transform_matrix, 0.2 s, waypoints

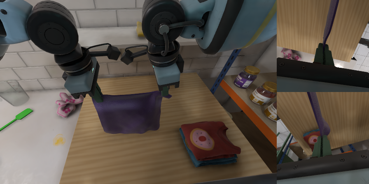R 411 -115 1133, 10 -20 -97, 99 -1 10, 2. L 418 87 1117, 11 -13 -99, -99 2 -11, 3. Base. Head -6 45. Camera 153 -8 1392, 71 -7 -70, -10 -99 0
right matrix: 0.027 0.995 0.100 0.411 0.980 -0.006 -0.200 -0.115 -0.199 0.103 -0.975 1.133; gripper: 0.002
left matrix: -0.031 -0.994 0.106 0.418 -0.992 0.017 -0.128 0.087 0.125 -0.109 -0.986 1.117; gripper: 0.003
base: 0.000 0.000 0.000
head: -0.101 0.779

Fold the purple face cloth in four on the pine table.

right matrix: 0.029 0.995 0.100 0.411 0.980 -0.008 -0.200 -0.114 -0.198 0.104 -0.975 1.118; gripper: 0.001
left matrix: -0.033 -0.994 0.107 0.416 -0.992 0.019 -0.127 0.088 0.124 -0.110 -0.986 1.101; gripper: 0.002
